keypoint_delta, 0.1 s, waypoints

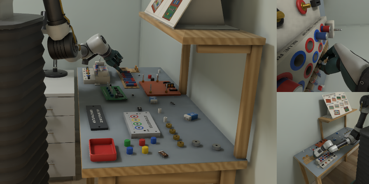R -69 452 1737, 69 72 10, -18 4 98, 1, tips 15 35 124, 16 59 125, 6 44 71, -10 40 63, -21 39 57. Base. Camera 474, 1 31 95, 100 -4 0

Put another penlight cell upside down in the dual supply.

R500493500499500504500500495t501512496i502489496m500500498r500500498l501501498 B500500501
